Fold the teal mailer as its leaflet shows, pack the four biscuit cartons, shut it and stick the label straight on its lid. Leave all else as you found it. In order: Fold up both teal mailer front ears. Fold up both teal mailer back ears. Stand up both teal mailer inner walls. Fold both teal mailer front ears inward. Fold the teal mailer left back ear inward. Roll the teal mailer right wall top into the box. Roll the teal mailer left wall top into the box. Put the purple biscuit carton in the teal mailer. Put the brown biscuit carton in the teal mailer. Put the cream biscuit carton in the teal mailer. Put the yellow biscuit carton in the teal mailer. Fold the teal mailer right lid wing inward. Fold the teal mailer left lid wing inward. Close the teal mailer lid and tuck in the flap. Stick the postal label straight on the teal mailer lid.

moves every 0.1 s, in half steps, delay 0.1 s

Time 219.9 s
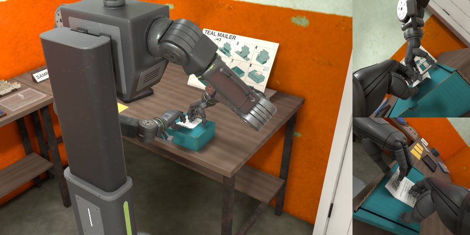C531 R514703572501600499430502571049t513508604i519569606m504570605r489572602l477573592e553644489 L498699565539574555457567440012t512473604i519448605m505448605r492465550l482466545e399663544

Ri498504500 L514508523t500498499
L509522517t500501500i500499500m500499500r500500502l500500501
Ri499504500 L502528506t500502501r500501503
Ri499505500 L498528498t500503502m500499501r500502503l500500501
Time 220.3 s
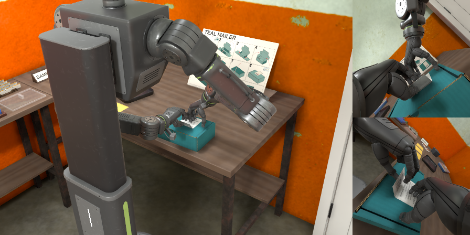C531 R514703572501600499430502571049t513508604i518569605m503571605r489572602l477573592e553644489 L500700568539574554457567439012t513472603i519448605m505448605r492465551l482466546e401664545

Ri498505500 L494522494t500502501r500501503l500500501
L493514491i501499501l500500501
Rm501502501 L492510493t501504501r500499502l500501503
R502510500 L494504496t500510502i500497500m500497500
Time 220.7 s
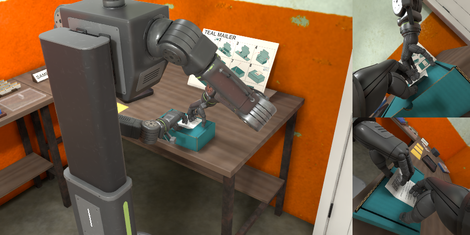C531 R514703572501600499430502571050t513508604i517571605m503571605r489572602l477573592e553644489 L500703567539574555457567440009t513468603i520446605m505447605r492467554l482466547e401664545

R502498500 L496484500498500502500t500514503i500497500m500496500l501501503
R504486500m501503502 L496464502496500502500t500515503i500498500m500498500
R506472496498504498500 L489448511494502504500t500520502i500495500m500495500
R513464485502510502500t500499500i501500500m500502501r500501500l500501500 L476444520494506506500t500510500i500499500m500499500
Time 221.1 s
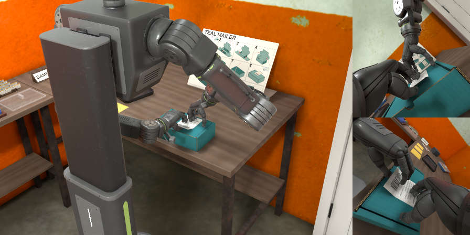C531 R515702572502600498430503571053t513508604i516574605m504573606r489572602l477573592e554643489 L499700567538575553456566439023t513479605i520444605m505444605r492466555l482467550e399663544

R523462460506520504500i501498500m499499499 L449452540491516507500i500494500m500494500e426478551
R532468438509528509500t500498500i501499500m499500499r500502500l500502500 L420466560491524507500t500496499i500498500m500498500e396460583
R542472423513536509500m500500499 L400476575489530509500t500501500i500493500m500493500
R548474417515540509500t500497500i500501500m500501499r500502500l500501499 L392478583489534509500t499500500i500497500m500497500
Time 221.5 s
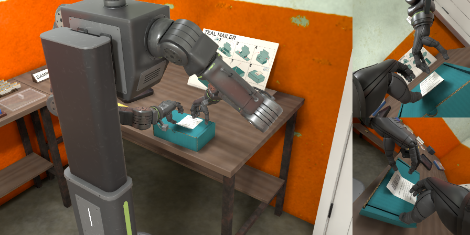C531 R519696566499600501438498579054t513507604i517573605m503573606r489573602l477575592e557639477 L491693574539580546448560440033t513484604i520439605m506439606r492466555l482467550e384658555

R550472415515540509500t500498500 L388478584489534511500t500506500i500493500m500493500
R552472415515540509500t500498500i500502500m500502500r500502500l500503499 L388478584491534511500t500502500i500499500m500498500
R552470419515540509500 L390478584491534511500t500506500i500494500m500494500
R552470423516538507500t500498500 L394480581491532511500t500502500i500498500m500499500
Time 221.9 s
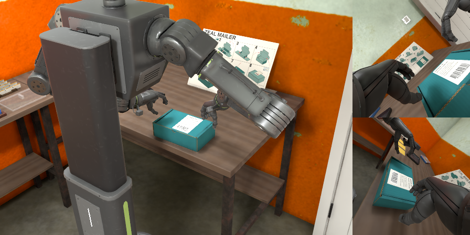C531 R527692553495599511458488590057t513504604i517574605m503575605r489575602l477575592e559629457 L473690587542585533433553448042t513488605i520433605m506433606r492466555l482467550e365640574

R543474437514532505500i500501500m500501500r500501500 L409482568493526510500t500507500i500493500m500494500
R531480452512524503500 L430486551495520508500t500507500i500494500m500493500
R518488471 L458492531498512506500
hold
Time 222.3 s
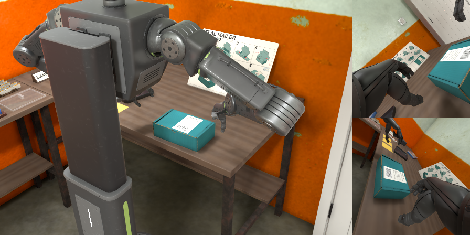C531 R534688544495598519475480595060t512503604i517576605m503576605r489576602l477577591e559620447 L459687598542588523424548457057t512496605i520426606m506426606r492466555l482467550e357622585

Li500499500
L498500500
hold
hold
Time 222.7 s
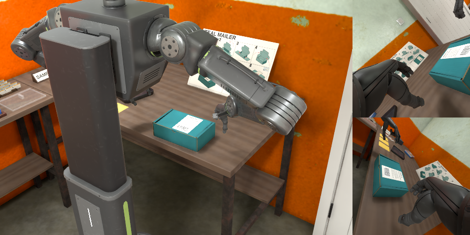C531 R535687543495598520476479595060t512503604i517576605m503576605r489576602l477577591e559619446 L457687599541588522422547458060t512497605i520425606m506424606r492466555l482467550e357621586

hold
hold
L500500498
hold
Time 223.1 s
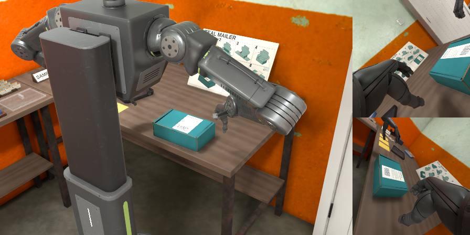C531 R534687543495598520476479595060t512503604i517576605m503576605r489576602l477577591e559619446 L457687599541588522422547458060t512497605i520425606m506424606r492466555l482467550e357621586

hold
hold
hold
hold
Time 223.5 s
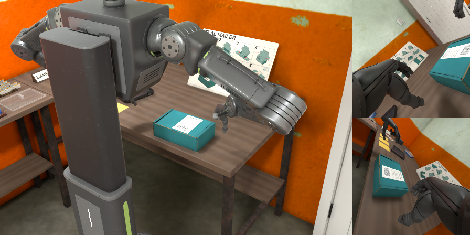C531 R534687543495598520476479595060t512503604i517576605m503576605r489576602l477577591e559619446 L457687599541588522422547458060t512497605i520425606m506424606r492466555l482467550e357621586

done
